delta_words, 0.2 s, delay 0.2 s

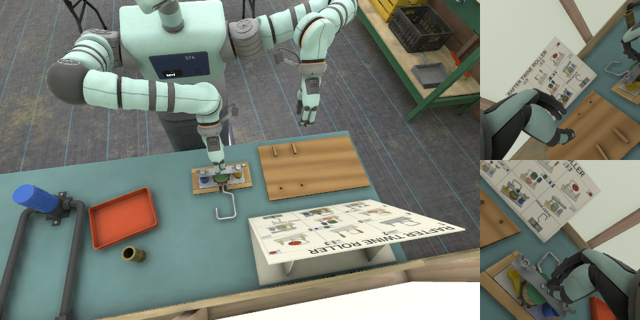R -53 624 313, 0 100 0, 15 0 -99, 12, tips 13 26 104, 20 49 105, 5 51 105. L 180 507 406, 0 100 0, -16 0 99, 26, tips 12 -20 105, 20 -59 105, 5 -58 105. Base. Camera 1545, 2 88 47, 100 -2 0

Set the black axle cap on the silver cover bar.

R right 4 down 13 near 2 close 12t501510497i499495498m500495498 L close 1t500500501i501499500m500500501 B500500500
